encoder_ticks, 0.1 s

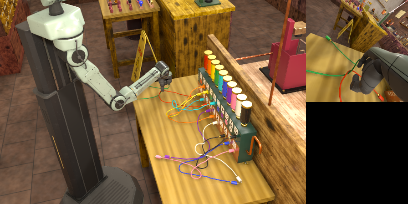R joints -75 19 88 24 -79 -41, 139 592 63, 0 0 -100, -45 89 0, 16, tips 23 32 128, 23 81 130, 8 52 89, -14 48 80. Torso joints 663. Base. Camera 1251 -811 1331, -52 60 -61, 78 62 -6
1194,2270,3050,2322,1146,1587,16,23,32,128,23,81,130,8,52,89,-14,48,80,663,0,0,2048

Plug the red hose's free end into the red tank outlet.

1203,2279,3059,2309,1145,1579,15,22,32,128,23,80,130,8,52,89,-14,48,80,663,0,0,2048
